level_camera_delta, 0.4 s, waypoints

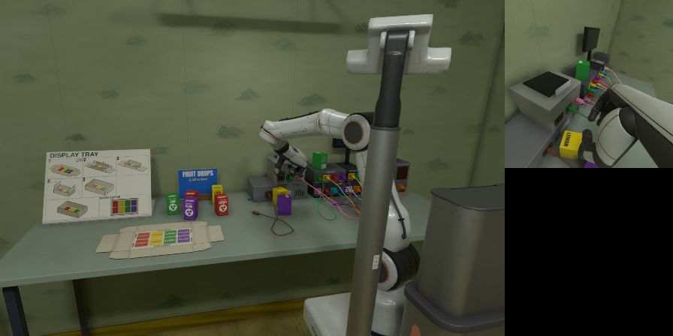R 162 413 1325, -14 91 40, 94 -1 35, 10, tips 24 44 154, 25 88 156, 9 62 105, -14 57 94, -30 55 85. Base. Camera 1391, 0 27 96, 100 -1 0

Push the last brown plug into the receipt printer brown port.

R445514441499467501501t500499500i499500500m500500499r500500500l500500500 B500500500
